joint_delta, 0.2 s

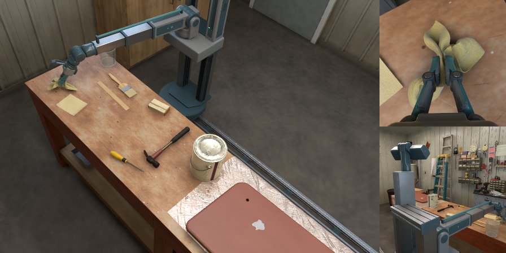R joints 8 92 174 174 -12 -58 -160, 969 -163 918, 52 -24 -82, -42 -91 0, 7. Torso joints 591. Base. Camera 1575 1316 2383, -50 -38 -78, -69 72 9

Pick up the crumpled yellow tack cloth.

R496533501501501467497498
